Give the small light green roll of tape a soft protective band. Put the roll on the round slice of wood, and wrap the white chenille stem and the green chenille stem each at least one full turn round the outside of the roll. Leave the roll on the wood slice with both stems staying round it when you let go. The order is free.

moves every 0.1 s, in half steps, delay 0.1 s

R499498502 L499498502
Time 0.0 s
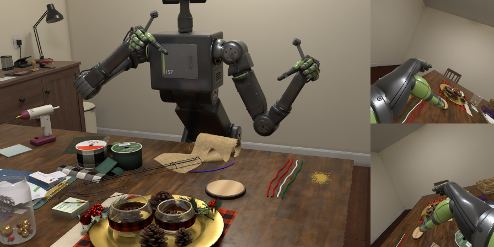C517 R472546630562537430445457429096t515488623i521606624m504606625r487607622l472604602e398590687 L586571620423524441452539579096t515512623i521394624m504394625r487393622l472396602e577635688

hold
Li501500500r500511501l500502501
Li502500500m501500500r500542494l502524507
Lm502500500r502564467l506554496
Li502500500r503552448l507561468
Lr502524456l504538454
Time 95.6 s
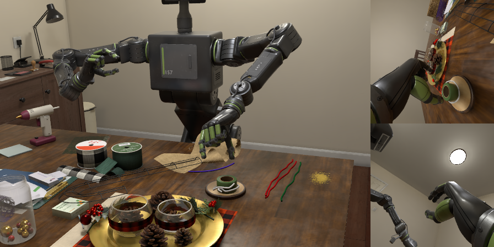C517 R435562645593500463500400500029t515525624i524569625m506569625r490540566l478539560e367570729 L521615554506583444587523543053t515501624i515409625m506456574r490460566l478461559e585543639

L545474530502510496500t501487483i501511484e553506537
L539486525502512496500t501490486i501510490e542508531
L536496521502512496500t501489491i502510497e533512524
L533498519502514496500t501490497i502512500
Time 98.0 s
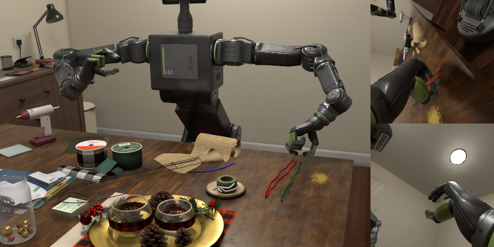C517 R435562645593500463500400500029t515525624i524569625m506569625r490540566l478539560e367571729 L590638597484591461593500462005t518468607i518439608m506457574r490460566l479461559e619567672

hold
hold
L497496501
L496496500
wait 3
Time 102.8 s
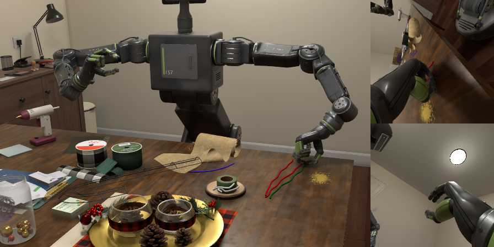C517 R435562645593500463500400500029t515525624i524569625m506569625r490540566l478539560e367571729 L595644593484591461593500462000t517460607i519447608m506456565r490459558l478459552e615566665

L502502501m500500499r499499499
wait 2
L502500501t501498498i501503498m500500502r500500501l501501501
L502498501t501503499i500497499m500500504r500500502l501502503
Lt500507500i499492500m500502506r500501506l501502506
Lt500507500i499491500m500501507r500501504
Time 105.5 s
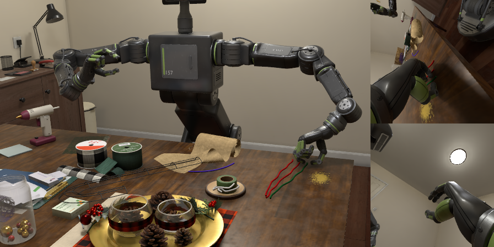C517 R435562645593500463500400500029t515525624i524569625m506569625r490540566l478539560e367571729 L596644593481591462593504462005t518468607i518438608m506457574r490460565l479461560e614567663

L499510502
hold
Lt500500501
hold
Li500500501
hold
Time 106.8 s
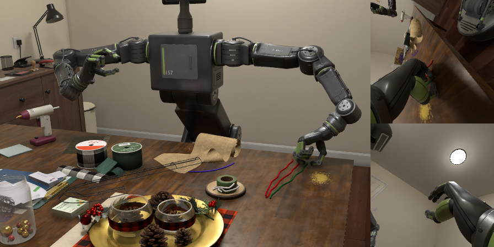C517 R435562645593500463500400500029t515525624i524569625m506569625r490540566l478539560e367571729 L596644593481590462593504462005t517467606i518440607m506457574r490460566l479461560e614567663

Lt501496500i501505500
Li501505500
Lt500498500
L502504501500500500500t500503500i500504500
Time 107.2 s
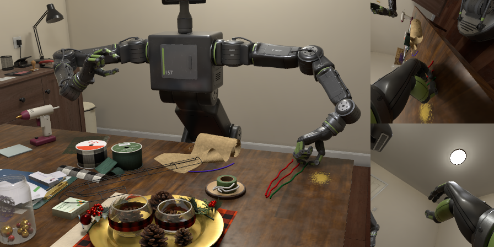C517 R435562646593500463500400500029t515525624i524569625m506569625r490540566l478539560e367571729 L595644593480590462593504462000t517463606i519444607m506457574r490460566l479461560e613568663

Li500504501
Li500504500
Li500504500
Li500504500
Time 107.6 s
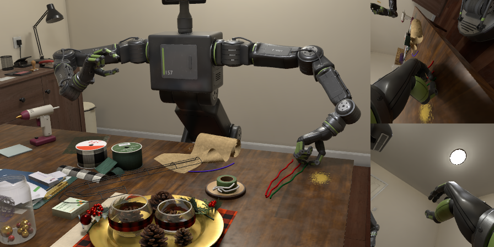C517 R435562646593500463500400500029t515525624i524569625m506569625r490540566l478539560e367571729 L595644593480590462592505462000t517466606i519447607m507457574r490460566l479461560e613568663

hold
Li500504500
Lt500499500i500501500
L504506502t501496499i501503499m500500497r500499498l500500498
Lt501495499r500500497l501500497
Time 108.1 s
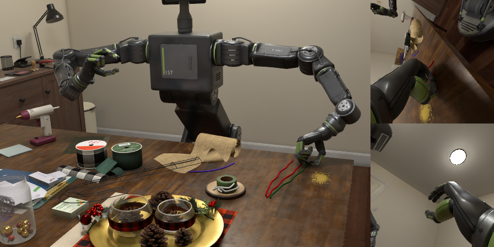C517 R435562645593500463500400500029t515525624i524569625m506569625r490540566l478539560e367571729 L595644593480590462592505462000t517465606i520450607m507457574r490460566l479461560e613568663

Lm500500497
Lm500500497r500500497l501499497
L503506504i500504498m500500497r500500497
Lt500496498m500500497l500500498
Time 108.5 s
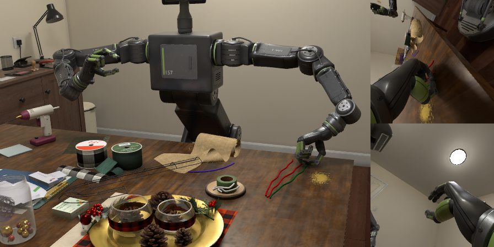C517 R435562645593500463500400500029t515525624i524569625m506569625r490540566l478539560e367571729 L595644593480590462593505462000t518464606i520450607m507456570r490460562l479460556e613568663

L503502504m500500497r500500497l500500498
L501494503m500500497l500500498
L501486503m500500497r500499498
L501478503t501496499m500499498l500499499
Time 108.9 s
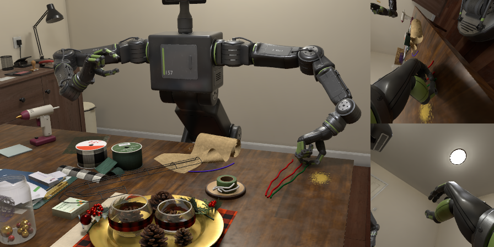C517 R435562645593500463500400500029t515525624i524569625m506569625r490540566l478539560e367571729 L595644593481591462593504462000t517464606i519450607m507456566r490460559l479460553e614567663

L499470502t500497499i500502499m500499500r499498500
L497464501m500500501l500500501
L497468501m500500502r500499501
Lr500500501
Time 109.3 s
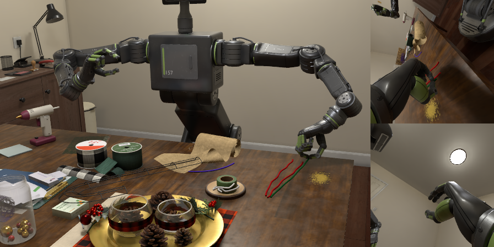C517 R435562645593500463500400500029t515525624i524569625m506569625r490540566l478539560e367571729 L595638593480590462593504462000t517464606i519450607m507456566r490458559l478459553e615567666

L499494502m500500502
Lr500500501
Ll501500501
R499498502 L497484501
R502498501 L496458498501498503500
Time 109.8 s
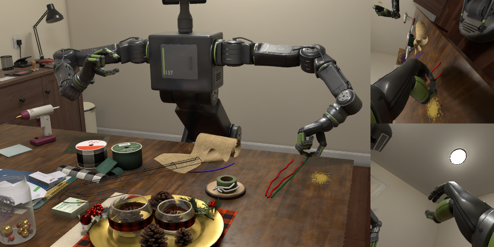C517 R435562645593500463500400500029t515525624i524569625m506569625r490540566l478539560e367571729 L595637593480591462593504462000t517464606i519450608m507456568r490458560l479460555e616566666

R504498500 L487436500505496516500
R507498499 L467426503514492539500
R506498501 L464436504515490544500
L476462503511494531500
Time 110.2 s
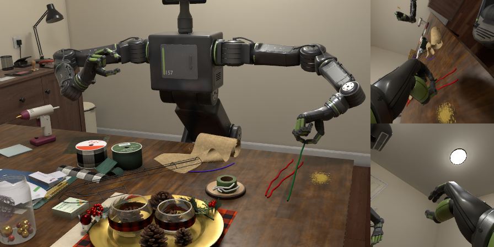C517 R436562645593500463500400500029t515525624i524569625m506569625r490540566l478539560e368571728 L590623593465588467592524468000t517464606i519450608m507456568r490458560l479460555e616566667

R499500502 L487482502505498516500
R499500502 L490488502503498511500
R501498503 L489488503503498508500
L489490503503498508500
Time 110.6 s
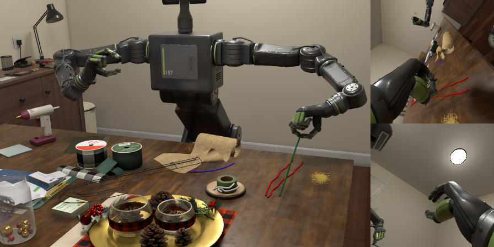C517 R437562645593500463500400500029t515525624i524569625m506569625r490540566l478539560e368571728 L587619593455584470588537471000t517464606i519450608m507456568r490458560l479460555e615566666

R501498503 L493490505504498509500
L495490504504498509500
R500498500 L492488503502498510500
L489488503502498510500
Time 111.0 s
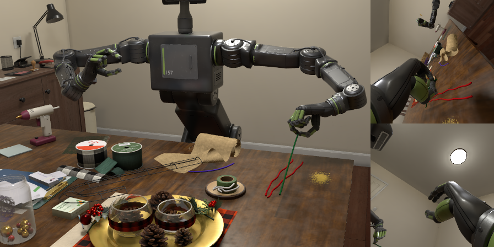C517 R437562645593500463500400500029t515525624i524569625m506569625r490540566l478539560e368571727 L585617593450582471586543474000t517464606i519450608m507456568r490458560l479460555e616568666

R499498502 L492488503504496509500
L494486503504496509500
R501498503 L494486503502498510500
L492488503502498510500
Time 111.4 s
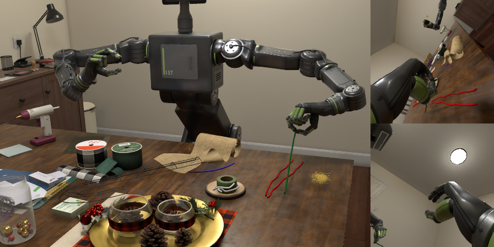C517 R437562644593500463500400500029t515525624i524569625m506569625r490540566l478539560e368571727 L583614594445579473583551477000t517464606i519450608m507456568r490458560l479460555e616572668

R501500503 L492486503503498511500
R502500501 L484478505506496519500
R503498499 L479470505509494525500
R504498500 L478468507509492530500
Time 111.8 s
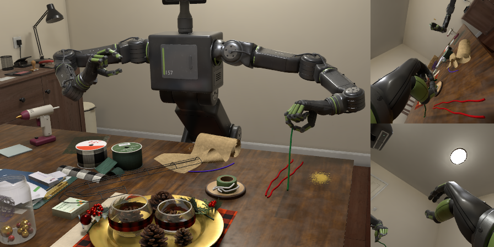C517 R438562644593500463500400500029t515525624i524569625m506569625r490540566l478539560e368571727 L580611594437573474578560481000t517464606i519450608m507456568r490458560l479460555e616575669

R504498502 L477464506509492530500
R504498500 L466456509515490541500
R507498499 L449440512519488555500
R510500498 L437438517518488557500e472610544
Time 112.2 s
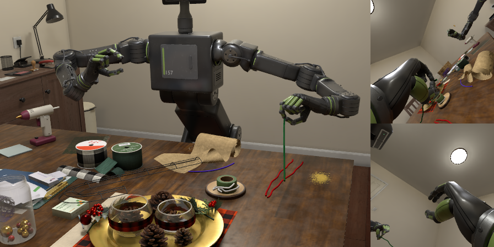C517 R439562644593500463500400500029t515525624i524569625m506569625r490540566l478539560e368571726 L572602595421556476559581493000t517464606i519450608m507456568r490458560l479460555e616586673

R511498497 L426438525514490550500e460614547
R511498497 L418444532511492540500i501503498e450608544
R511498497 L411452537508494529500t501496498i501504498m500500499r500500499l500500499e441596535
R510498498 L407460540501496519500e433584524
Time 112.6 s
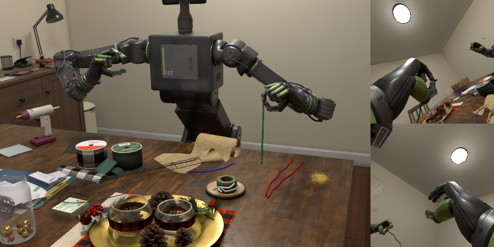C517 R442562642593500463500400500029t515525624i524569625m506569625r490540566l478539560e369572724 L555589601408529474529596506000t517464606i520450607m507456568r490458560l479460555e608610683

R510500498 L405468543498500512500m500500498r500500498l500499498e429576515
R511500497 L403470544497500510500m500500498e431564511
R511498497 L404470542498500508500t500495498r500499498e447544511
R510498498 L405468543496500507500l500500499e466526509
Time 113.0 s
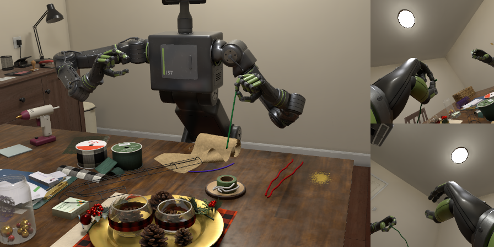C517 R445562641593500463500400500029t515525624i524569625m506569625r490540566l478539560e369572722 L534582609406520473519598506000t517464606i520450608m507456566r490458559l479459553e593626687

R510498498 L403470544496500507500i500504497m500499499e474520507
R510498498 L405470543498500508500e474516502
R510498498 L405470543498500508500e473514495
R508498497 L405470543498500508500i501505497e474512489
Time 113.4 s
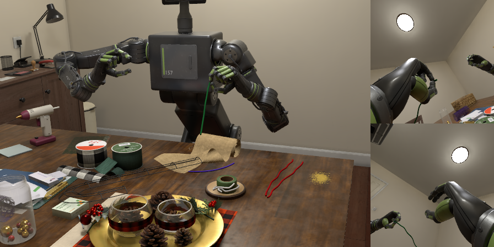C517 R447562641593500463500400500029t515525624i524569625m506569625r490540566l478539560e370572721 L513575619405515473514599504000t517464607i519450608m507455565r490457558l478459552e587631689

R508498497 L406470541498500508500t501495498e476508481
R508498497 L404470542498500508500e476504472
R510498498 L404472542496500507500e477500461
R507498499 L406472541496500507500
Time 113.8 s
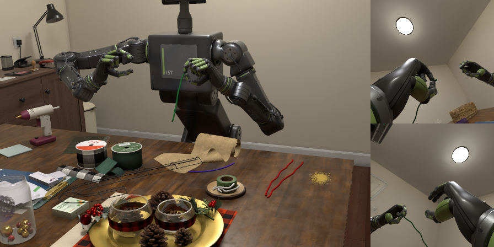C517 R448562640593500463500400500029t515525624i524569625m506569625r490540566l478539560e370573719 L491568628404508472508600502000t517464607i519450608m507455565r490457558l478459552e581633684

R507498499 L406472541499500506500
R507498499 L413474538499500506500
R507498499 L423476534497500505500e498448409
R507498499 L438480528498500504500e492448415
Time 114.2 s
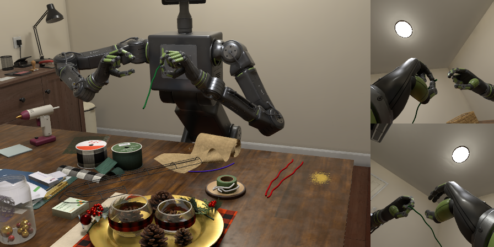C517 R450562639593500463500400500029t515525624i524569625m506569625r490540566l478539560e371573718 L470561638404501472501600500000t517464607i519450608m507455565r490457558l478459552e578626665

R507498499 L450486522499500502500e481460436
R506498501 L468492515499500502500t501496498i501504497e481480463
Lt501497499i501503498m500501501r500501501l501500501
Lm500501502r500501502l501500502
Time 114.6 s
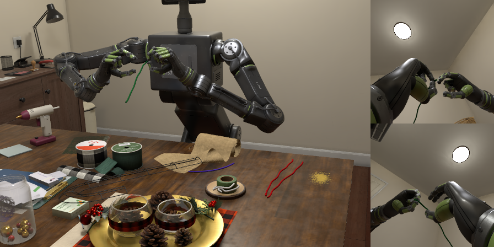C517 R451562639593500463500400500029t515525624i524569625m506569625r490540566l478539560e371573718 L462559641404500472500600500000t517464607i519450608m507455565r490457558l478459552e575620656

Lm500501503
R502498501 Lt500497498l500501501
Lr500500501l500501501
hold
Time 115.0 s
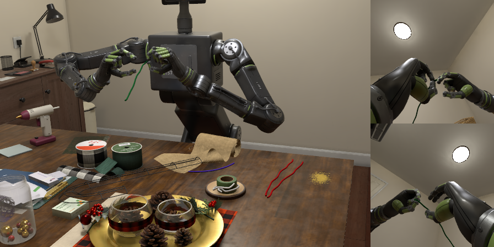C517 R451562639593500463500400500029t515525624i524569625m506569625r490540566l478539560e371573717 L463559641404500472500600500000t517464607i520450608m507456568r490458560l479460554e575620656

L504500502
hold
hold
hold
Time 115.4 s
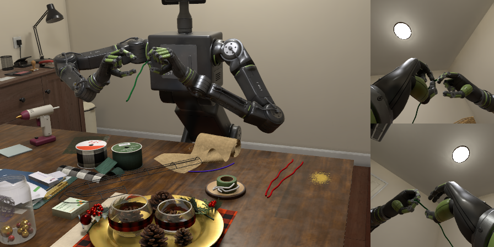C517 R451562639593500463500400500029t515525624i524569625m506569625r490540566l478539560e371573717 L463560641404500472500600500000t517464607i520450608m507456568r490458560l479460555e575621656

R511496497503490499500t500506500i500495500m500495500
R523494491505480498500
R530492486507476499500i500495500m500495500
R533492488507474499500i500499500m500499500l501500499
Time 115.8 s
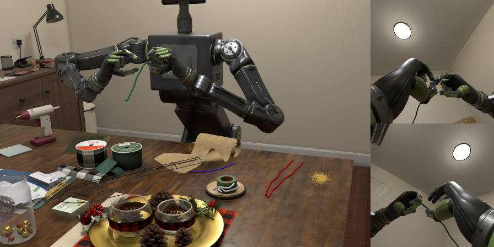C517 R454561638596500472499400497020t515529624i524564625m506565625r490540566l478539560e373573714 L463560641404500472500600500000t517464607i520450608m507456568r490458560l479460555e575621656

R534494491505480498500t500505498i500498499m500498499r500500497l501500498
R531496493503490499500t500502500i500499500m500499500r500500499l501500500
R524498497t500504499i500497499m500497499r500500498l500500498
R518498500i500498500r500500497l500500497e506494489
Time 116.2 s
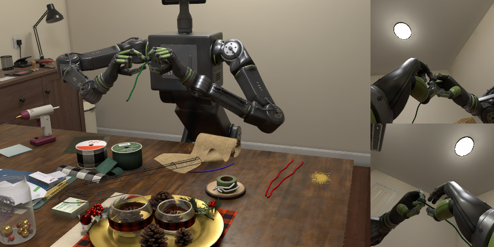C517 R461561636599500484499400494015t515533624i524563625m506563625r490540565l479539559e377572705 L463560641404500472500600500000t517464607i520450608m507456568r490458560l479460555e575621656

R512498502500500500500t500498500i500501500m500500501r500500501l500500501
Rt500497501m500501501l500500502
Rr500500502l500500502
Rr500500501l500500501
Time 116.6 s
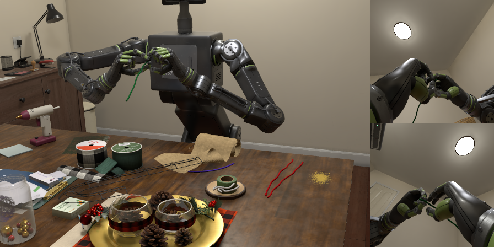C517 R463561636599500484499400494016t515532624i524563625m506562625r490540565l479539559e378572704 L463560641404500472500600500000t517464607i520450608m507456568r490458560l479460555e575621656

Rr500500501
hold
hold
R499498502
R497496501
